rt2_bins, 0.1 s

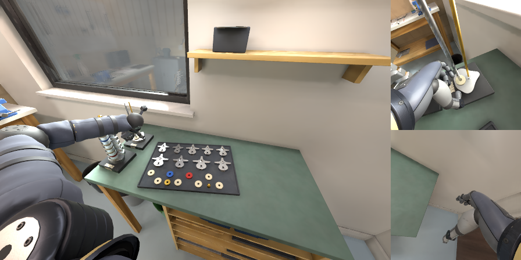R 515 -359 279, 0 0 -100, 100 0 0, 96, tips 15 -12 123, 21 106 124, 4 106 125, -13 107 122, -28 104 102. L 463 641 64, 34 8 -94, 27 -96 2, 25, tips 16 -19 107, 16 -75 108, 6 -44 74, -10 -40 66, -22 -39 60. Base. Head 30 36. Camera 126 44 554, 69 41 -59, 51 -86 0

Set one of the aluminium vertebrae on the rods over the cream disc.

0 128 128 128 128 128 128 0 128 128 128 128 128 128 128 128 128 128 128 128 128 128 128 127 110 130 122 129 129 166 127 134 132 127 122 134 128 128 128 128 128 128 128 128 128 128 128 128 128 128
